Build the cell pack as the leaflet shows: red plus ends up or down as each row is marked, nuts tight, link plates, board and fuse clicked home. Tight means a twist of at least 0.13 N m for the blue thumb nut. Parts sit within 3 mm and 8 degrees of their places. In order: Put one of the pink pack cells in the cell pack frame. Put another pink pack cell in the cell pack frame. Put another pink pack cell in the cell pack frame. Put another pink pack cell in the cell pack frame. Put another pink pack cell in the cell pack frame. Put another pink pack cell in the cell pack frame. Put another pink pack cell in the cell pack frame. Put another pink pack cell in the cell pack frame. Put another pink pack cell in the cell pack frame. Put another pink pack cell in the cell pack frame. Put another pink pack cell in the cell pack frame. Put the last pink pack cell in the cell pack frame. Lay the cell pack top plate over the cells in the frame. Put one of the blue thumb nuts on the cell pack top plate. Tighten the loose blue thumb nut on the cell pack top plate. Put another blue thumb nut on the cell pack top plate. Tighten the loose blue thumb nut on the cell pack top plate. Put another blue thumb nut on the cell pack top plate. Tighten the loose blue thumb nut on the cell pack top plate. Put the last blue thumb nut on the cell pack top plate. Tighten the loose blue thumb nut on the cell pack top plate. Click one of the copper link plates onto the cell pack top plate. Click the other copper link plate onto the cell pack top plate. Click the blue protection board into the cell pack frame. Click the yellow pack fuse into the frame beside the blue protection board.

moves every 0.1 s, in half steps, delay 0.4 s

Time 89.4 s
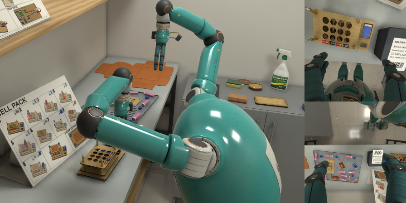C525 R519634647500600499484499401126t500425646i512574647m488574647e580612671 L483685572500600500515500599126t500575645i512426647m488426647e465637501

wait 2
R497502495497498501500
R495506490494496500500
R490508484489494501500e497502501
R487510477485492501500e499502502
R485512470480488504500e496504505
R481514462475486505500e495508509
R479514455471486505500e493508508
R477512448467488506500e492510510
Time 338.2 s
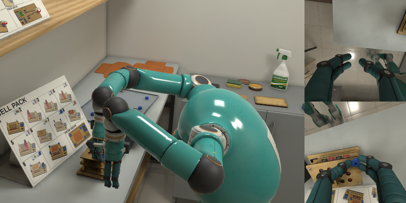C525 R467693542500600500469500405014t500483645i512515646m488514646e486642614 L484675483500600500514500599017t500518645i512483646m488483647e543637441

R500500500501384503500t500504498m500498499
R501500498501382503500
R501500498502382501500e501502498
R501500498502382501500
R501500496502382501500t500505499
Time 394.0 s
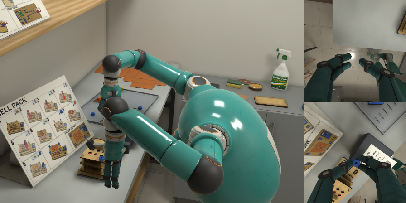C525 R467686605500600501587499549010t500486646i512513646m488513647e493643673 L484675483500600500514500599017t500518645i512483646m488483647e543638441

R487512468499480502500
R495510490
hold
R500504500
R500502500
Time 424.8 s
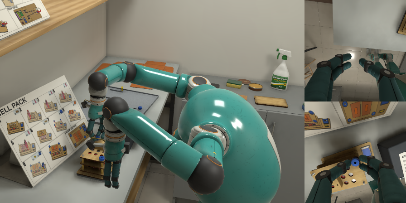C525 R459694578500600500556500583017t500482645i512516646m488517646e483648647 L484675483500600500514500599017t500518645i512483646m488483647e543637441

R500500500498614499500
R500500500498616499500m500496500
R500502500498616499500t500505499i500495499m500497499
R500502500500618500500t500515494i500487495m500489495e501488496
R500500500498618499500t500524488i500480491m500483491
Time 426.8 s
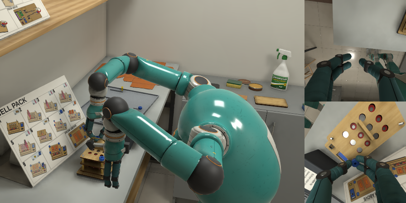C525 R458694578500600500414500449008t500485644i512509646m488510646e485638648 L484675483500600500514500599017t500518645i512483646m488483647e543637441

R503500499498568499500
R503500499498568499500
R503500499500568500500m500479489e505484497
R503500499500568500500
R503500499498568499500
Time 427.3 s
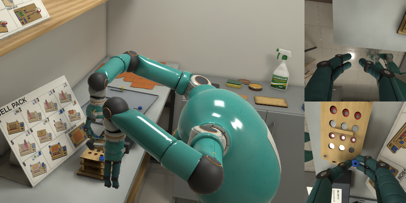C525 R458694578500600500401500511008t500485644i512509646m488510646e486636648 L484675483500600500514500599017t500518645i512483646m488483647e543637441

R502500501499570497500t500523489m500477488
R502500501499570497500
R503500499498568499500e504488499
R503500499498568499500
R502500501498568499500
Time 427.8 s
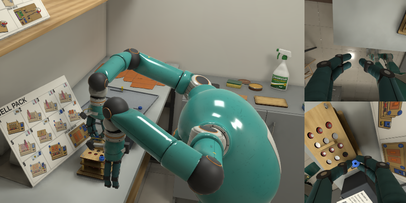C525 R458694578500600500427499569008t500485644i512510646m488511647e487633647 L484675483500600500514500599017t500518645i512483646m488483647e543637441

R503500499498568499500e507482498
R503500499500564500500
R503500499500540500500
R503500499498516499500
hold
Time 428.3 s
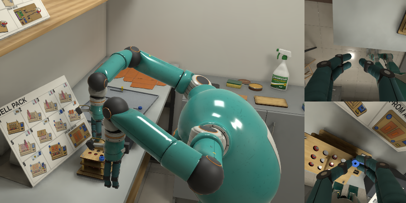C525 R458694578500600500483500599008t500485644i512509646m488510646e488630647 L484675483500600500514500599017t500518645i512483646m488483647e543637441

R500500500500498500500
hold
hold
hold
hold
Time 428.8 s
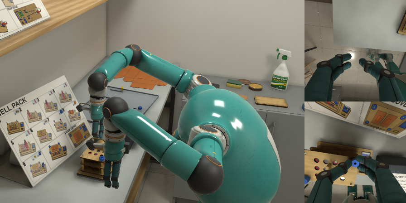C525 R458694578500600500508500600008t500485644i512509646m488511646e489628646 L484675483500600500514500599017t500518645i512483646m488483647e543637441

Rt500513494i500490496m500487494
Rt500501500i500499500m500499500
Rt500499500i500501500m500501500
Rt500498500i500503500m500503500
Rt500497500i500503500m500504500
Rt500494500i500509500m500509500
Rt500492500i500511500m500509500
Rt500492501i500509500m500506500
R500500500t500493501i500504500
hold
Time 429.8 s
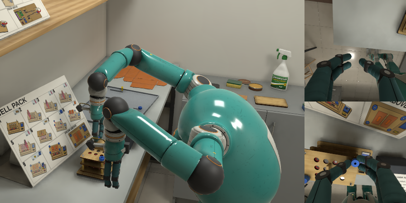C525 R458694578500600500507500600014t500482645i512512646m488514647e488628646 L484675483500600500514500599017t500518645i512483646m488483647e543637441

hold
hold
R500496500
R500486500t500499500
R503476509t500503500
R510468528t500506500
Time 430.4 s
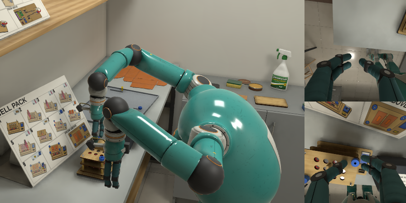C525 R458694578500600500507500600032t500472645i512522646m488521647e488628646 L484675483500600500514500599017t500518645i512483646m488483647e543637441

R520470555
R530480583
R536492602e541490600
R539500612500502500500e550496605
R541500614e558502605
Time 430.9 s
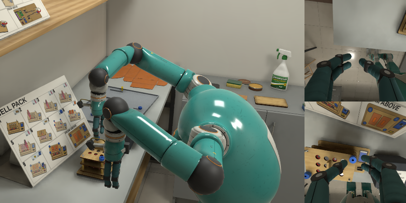C525 R459689581500600500507500600031t500474646i512522646m488521647e490626649 L484675482500600500514500599017t500518645i512483646m488483647e543637441

R541500614e564510601
R541502614e573510593
R541502614503502499500
R541502614
R541506614
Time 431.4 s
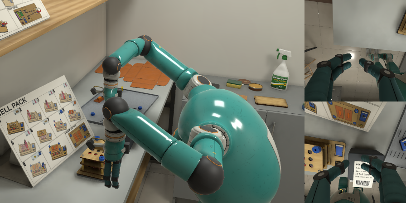C525 R469686608499600500508501600027t500477646i512522646m488521647e502624676 L484675483500600500514500599017t500518645i512483646m488483647e543637441

R541510614
R539512614
R539514614501502498500
R539516614
R539518612
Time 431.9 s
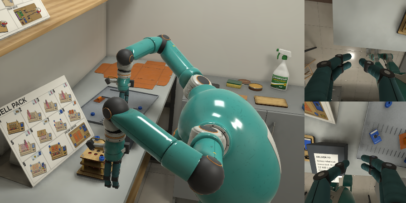C525 R481687639499600500508500600027t500477646i512522646m488521647e525629700 L484675483500600500514500599017t500518645i512483646m488483647e543637441

R539516612
R537518607502502501500e591528511
R534522597
R526526576
R516534547
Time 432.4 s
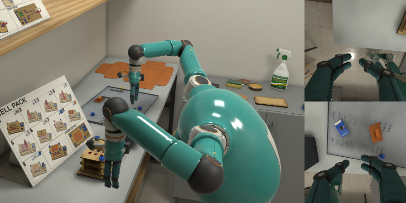C525 R492691670500600499509501600027t500477646i512522646m488521647e554638712 L484675483500600500514500599017t500518645i512483646m488483647e543637441

R507534523
R502528507
R500516500
hold
R500502500
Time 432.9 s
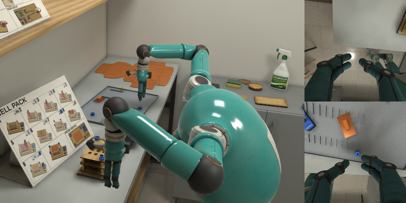C525 R500698693500600500510500599027t500477646i512522646m488521647e572643713 L484675483500600500514500599017t500518645i512483646m488483647e543637441

hold
hold
hold
R498506499t500501500m500499500
R496516499t500506498i500496499m500495499
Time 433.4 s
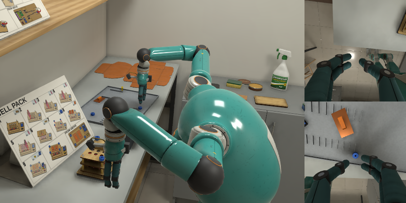C525 R501702694500600500510500599027t500477646i512522646m488521647e573643713 L484675483500600500514500599017t500518645i512483646m488483647e543637441

R496528499t500503500i500497500m500497500
R496536499498500499500t500506498i500496499m500496499
R498536499t500511496i500492498m500491497
R498530499t500501500i500500501m500499500
R500522500t500496502i500501501m500502501
R500514500m500505502
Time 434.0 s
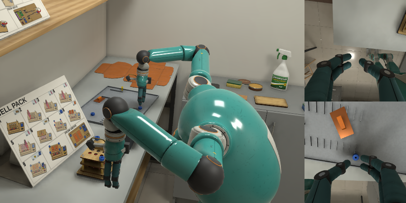C525 R500705694500600500510500599021t500481645i512520646m488519646e572643713 L484675483500600500514500599017t500518645i512483646m488483647e543637441

Rt500495502m500503501
hold
hold
R500500500t500504500i500496500m500496500
R500498500t500505500
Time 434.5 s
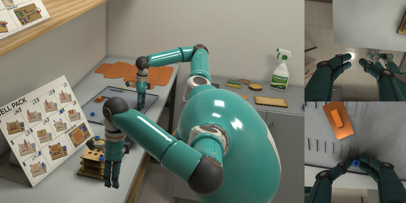C525 R500712694500600500510500599018t500482645i512518646m488517646e571642713 L484675483500600500514500599017t500518645i512483646m488483647e543637441

Ri500496500
R500498500t500505500i500496500m500496500
Rt500499500i500495500m500501500
Rt500503499i500499500m500499500
Rt500506497i500497498m500496498
Rt500508497m500495498
hold
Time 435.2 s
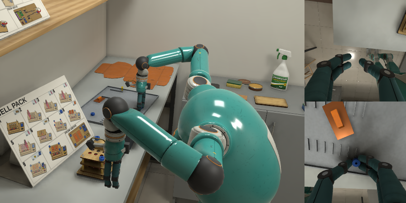C525 R500712694500600500510500599013t500485646i512515647m488515647e571642713 L484675483500600500514500599017t500518645i512483646m488483647e543637441

Ri500496499m500495498
R500498500
R500490500m500494498
R499480497500496500500
R497468484502478501500e493508502
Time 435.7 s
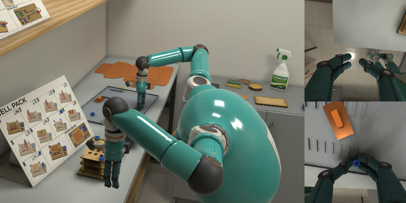C525 R500712694500600500510500599011t500486645i512514646m488515646e571642713 L484675483500600500514500599017t500518645i512483646m488483647e543637441

R495462469502456501500i500495498
R491464451500430500500
R489470437500408500500t500507498
R487472431502396501500m500493498
R487474429502394501500t500508497i500495498
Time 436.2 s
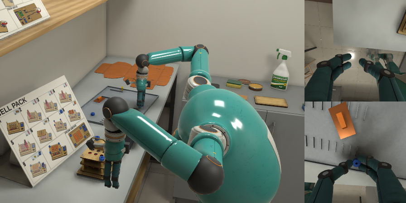C525 R500708692500600500503500600011t500486645i512514646m488514646e571643713 L484675483500600500514500599017t500518645i512483646m488483647e543637441

R488474427501392498500
R487474429501392498500
R486474428500394500500
R486474428500394500500
R487474429502392501500
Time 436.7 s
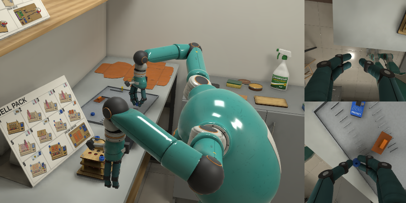C525 R496699676499600500428499569010t500486645i512513646m488514646e562640713 L484675483500600500514500599017t500518645i512483646m488483647e543637441

R488474427502392501500e438470476
R487474429500394500500
R487474429500394500500
R488482427500392500500
R486486426500392500500
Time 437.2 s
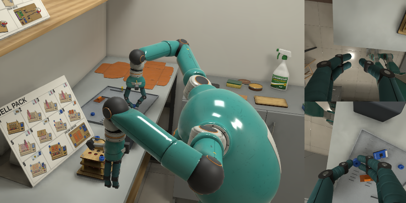C525 R492692656500600500403500475010t500487645i512513646m488514647e545636710 L484675483500600500514500599017t500518645i512483646m488483647e543637441

R484492425500394500500e435482456
R485498424502394501500e434484451
R485498424502392501500m500492497e435488447
R487500424500392500500
R487500424500392500500
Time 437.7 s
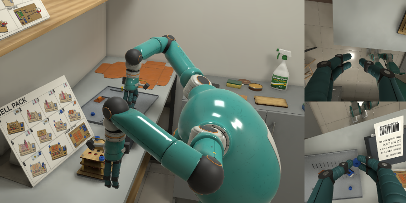C525 R489686636500600500469500405010t500487645i512513646m488514647e527629700 L484675483500600500514500599017t500518645i512483646m488483647e543637441

R487500424500392500500
R485500424500394500500e445504436
R485500424499394502500e450504433
R487500424499392502500e453510432
R487500424500392500500e455514431
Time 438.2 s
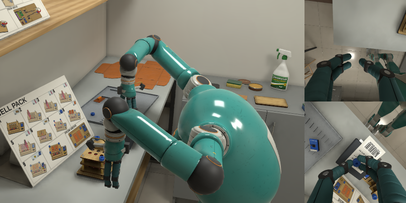C525 R485686615500600500564500424010t500487645i512513646m488514646e509627686 L484675483500600500514500599017t500518645i512483646m488483647e543637441

R485500424502392501500e458518429
R486498422501392503500e463516427
R487500424499394502500e468518429
R487502429500400500500i500497500m500491497e474518431
R489508442500418500500
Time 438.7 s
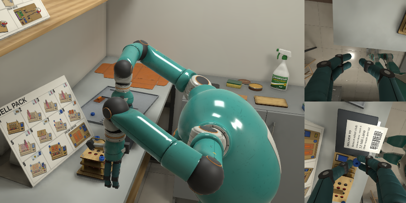C525 R481686594501600500599499514010t500487645i512512646m488514646e495630667 L484675483500600500514500599017t500518645i512483646m488483647e543638441

R493510458499440502500
R495512477499468502500
R498512493499488502500
hold
hold
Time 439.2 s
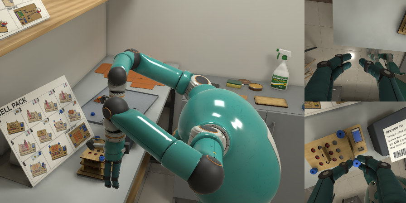C525 R477687575501600500549499587009t500487645i512512646m488514646e486635648 L484675483500600500514500599017t500518645i512483646m488483647e543637441

hold
hold
hold
R500504500
R500508500
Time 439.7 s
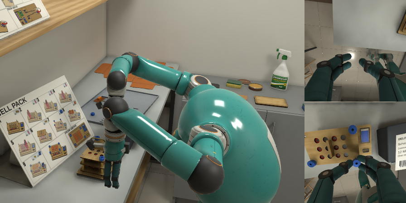C525 R476689572499600500535500594010t500487645i512513647m488514647e485637646 L484675483500600500514500599017t500518645i512483646m488483647e543637441

R500510500
R498512499
R498512499
R500510500
R500508500
R500506500
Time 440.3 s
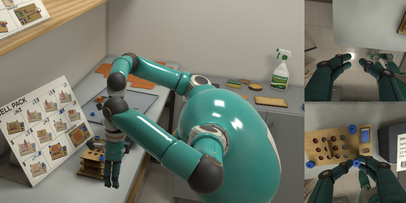C525 R476691572499600500535500594010t500487645i512513647m488514647e485637646 L484675483500600500514500599017t500518645i512483646m488483647e543637441

hold
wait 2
R500502500500516500500t500510496i500494497m500490496
R500502500499538497500i500493497m500489496e504488501
R499502502499570497500
R497500501498598499500i500494498
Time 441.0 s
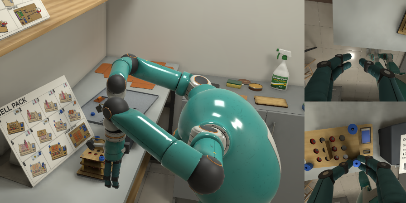C525 R476693572499600500535500594010t500487645i512513647m488514646e485639646 L484675483500600500514500599017t500518645i512483646m488483647e543637441

R499500502500610500500e506480500
R499502502498614499500
R499502502498614499500
R501502503498614499500e508480502
R501502503500614500500
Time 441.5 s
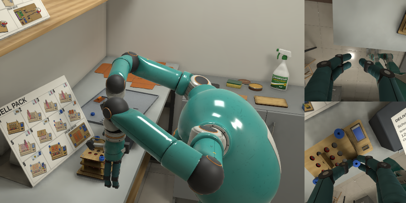C525 R476693572500600500575500566009t500487645i512512646m488514646e485636646 L484675483500600500514500599017t500518645i512483646m488483647e543637441

R501502503500614500500e511472499
R501500503498614499500
R503502503498614499500
R504502501498614499500e511474497
R504502501501616498500
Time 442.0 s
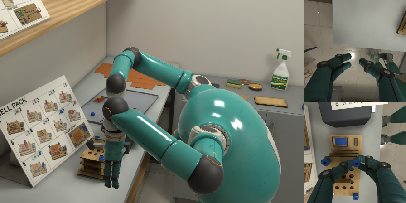C525 R476693573500600500594500467009t500487645i512512646m488514646e487631647 L484675483500600500514500599017t500518645i512483646m488483647e543637441

R504502501501614498500e513472494
R503502499498614499500
R503502499498614499500e515470492
R503502499500614500500
R503502499500614500500
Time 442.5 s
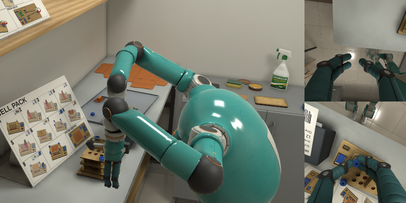C525 R477693573500600500516500401009t500487645i512512646m488514646e490624646 L484675483500600500514500599017t500518645i512483646m488483647e543637441

R503502499498612499500e517470487
R503502499498614499500
R501502498498614499500e519470481
R501502498499614497500
R501502498501614498500
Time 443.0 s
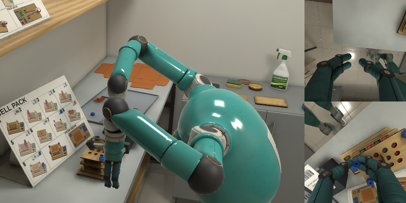C525 R477693573500600500421500438009t500487645i512512646m488514646e494616644 L484675482500600500514500599017t500518645i512483646m488483647e543637441

R501502498500614500500e511484487
R499502497500614500500e504494493
R498502499498614499500
R500502500498606499500
R500502500500566500500
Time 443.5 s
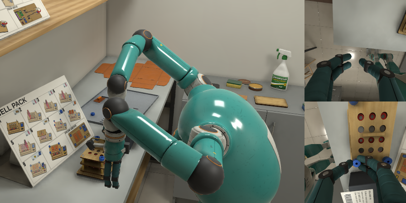C525 R477693572500600500408500539009t500487645i512512646m488514646e499609639 L484675483500600500514500599017t500518645i512483646m488483647e543637441

R500502500500524500500
hold
hold
R502502501500496500500t500508497i500496499m500492497
R501500503500492500500t500503499i500499500m500497499
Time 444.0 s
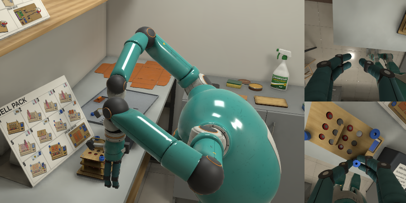C525 R476693572500600500476500597009t500487645i512512646m488514646e502605637 L484675483500600500514500599017t500518645i512483646m488483647e543637441

R501498504501484498500t500499500i500501500m500501500
R503498505501472498500t500498500i500502500m500502500
R503498505502438501500t500498500i500504500m500504500e476532524
R501498503501404503500t500497499i500505500m500505500
R497500501500390500500t500495499i500506500m500505500
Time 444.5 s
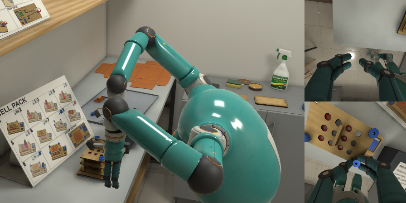C525 R476693572500600500476500597010t500486646i512512646m488514646e502605637 L484675483500600500514500599017t500518645i512483646m488483647e543637441

R498500499500390500500t500495499
R498500499500390500500t500497500e484528512
R500498500502388501500
R500498500502388501500
R500500500500390500500e487526508
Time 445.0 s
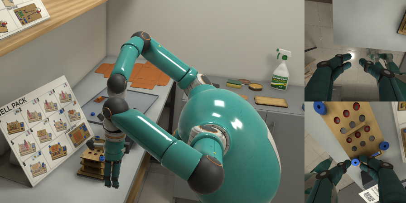C525 R477692573500600500422500563020t500481645i512517646m488518646e496613642 L484675483500600500514500599017t500518645i512483646m488483647e543637441

R500502500500390500500
R500500500502388501500
R500500500502388501500e489524503
R500500500500390500500
R500500500500390500500
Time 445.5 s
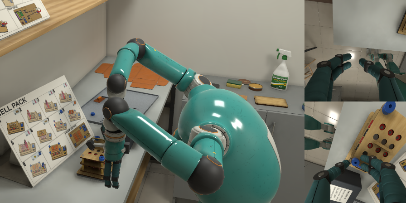C525 R476692573500600500406500465025t500478645i512520647m488520646e492621645 L484675483500600500514500599017t500518645i512483646m488483647e543637441

R500500500502388501500e491520501
R500500500502388501500
R499500497502388501500
R500502500502390501500e492524499
R500500500502390501500
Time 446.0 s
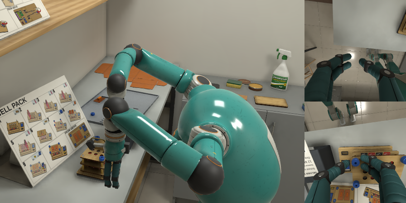C525 R477692573500600500483500401025t500478645i512520647m488520646e488628647 L484675483500600500514500599017t500518645i512483646m488483647e543637441

R500500500500390500500e495516503
R500500500500388500500
R500500500501390503500e498506499
R500502500502388501500
R500500500502388501500e496512499
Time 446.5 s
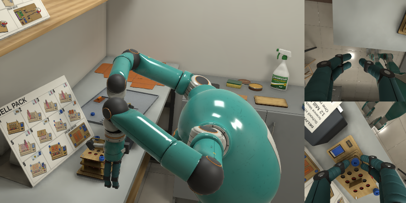C525 R476692573500600500577500436025t500478645i512520647m488520646e486634647 L484675483500600500514500599017t500518645i512483646m488483647e543638441

R500500500502390501500
R500498500500390500500
R500500500500396500500e496516501
R500500500500436500500
R500500500502476501500
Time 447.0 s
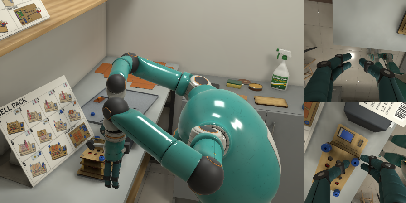C525 R476692573500600500594500534025t500478645i512520647m488520646e485638647 L484675483500600500514500599017t500518645i512483646m488483647e543638441

hold
hold
R500502500500504500500t500504500i500496500m500496500
R500502500498506499500i500495500
R500502500498506499500t500504500m500496500
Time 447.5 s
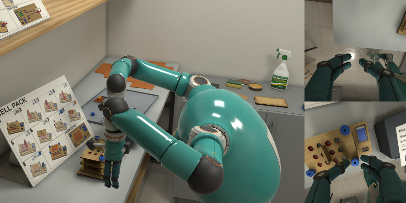C525 R476692573500600500549500587025t500478645i512520647m488520646e484641646 L484675483500600500514500599017t500518645i512483646m488483647e543637441

R500502500500508500500t500504500i500495500m500495500
R500502500500516500500t500504500i500495500
R502502501500530500500t500499500i500495500m500495500
R502500501500564500500i500495500m500495500
R500500500500596500500t500499500i500500499m500495500e506480502
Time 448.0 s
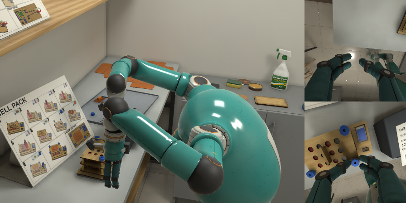C525 R476692573500600500552500585018t500482645i512517647m488517646e484641647 L484675483500600500514500599017t500518645i512483646m488483647e543637441

R500500500498612499500t500501500i500499500m500499500
R500500500498616499500t500506498i500497498m500497498e507478504
R500502500498616499500t500510497i500493498m500494497
R500500500500616500500t500512495i500491497m500491496
R500500500498616499500e508476501
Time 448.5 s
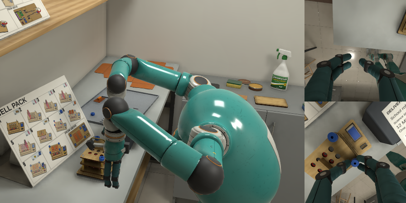C525 R477693573500600500585500552013t500481646i512511647m488512647e485639647 L484675483500600500514500599017t500518645i512483646m488483647e543637441

R501500498498616499500t500511496m500490496
R500498500498616499500
R500498500498616499500e509474497
R500500500498616499500
R500500500500616500500e510474495
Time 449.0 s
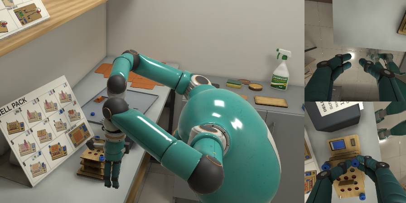C525 R477693573500600500586500449010t500484645i512510646m488511646e486633647 L484675483500600500514500599017t500518645i512483646m488483647e543637441

R500500500499616497500
R500500500498616499500e512474495
R500500500498616499500
R500500500500614500500e513472494
R500500500500616500500
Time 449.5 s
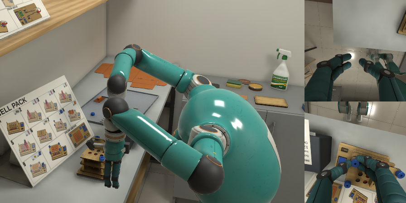C525 R477693573500600500495500400010t500484645i512510646m488511646e489627646 L484675483500600500514500599017t500518645i512483646m488483647e543637441

R502500501498616499500e517468493
R501500503498616499500
R501500503498616499500e518470491
R502500501500616500500
R502500501500616500500e519468485
